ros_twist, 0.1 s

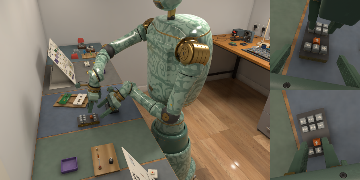R 507 -14 887, 27 1 -96, -2 -100 -1, 28. L 447 -11 864, 82 0 -57, 0 -100 -1, 92. Base. Camera 554 970 1567, -26 -82 -50, -95 30 0

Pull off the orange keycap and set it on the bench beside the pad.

right_twist: {linear: {x: -0.006, y: 0.004, z: -0.073}, angular: {x: -0.04, y: 0.02, z: 0.04}}
right_gripper: {position: 0.028}
left_twist: {linear: {x: 0.015, y: -0.004, z: -0.057}, angular: {x: 0.00, y: 0.00, z: 0.00}}
left_gripper: {position: 0.092}
cmd_vel: {linear: {x: 0.000, y: 0.000}, angular: {z: 0.00}}
